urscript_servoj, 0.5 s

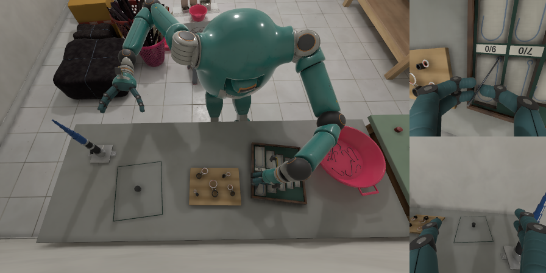R joints -56 27 65 144 156 -13 8, 266 -501 985, 99 -6 -14, -4 -99 12, 126, tips 0 -75 146, 12 74 147, -12 74 147. L joints 89 35 -43 82 75 -93 -45, 557 16 775, -6 -29 -95, 20 93 -30, 5, tips 0 12 129, 12 -11 131, -12 -11 131. Torso joints 358. Base. Camera 700 -221 1567, -43 4 -90, 10 99 -1
servoj([-0.9787, 0.4791, 1.1352, 2.5066, 2.7203, -0.2346, 0.1324]) # right
rq_move(0) # right
set_thumb([0.000, -0.075, 0.146]) # right
set_index([0.012, 0.074, 0.147]) # right
set_middle([-0.012, 0.074, 0.147]) # right
servoj([1.5487, 0.6117, -0.7585, 1.4379, 1.3153, -1.6260, -0.7824]) # left
rq_move(244) # left
set_thumb([0.000, 0.012, 0.129]) # left
set_index([0.012, -0.011, 0.131]) # left
set_middle([-0.012, -0.011, 0.131]) # left
set_torso([0.358])
set_base([0.000, 0.000, 0.0000])

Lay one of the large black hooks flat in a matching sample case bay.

servoj([1.4760, 0.8484, -0.6716, 1.6342, 1.3648, -1.6927, -0.8490]) # left
rq_move(243) # left
set_thumb([0.000, 0.012, 0.130]) # left
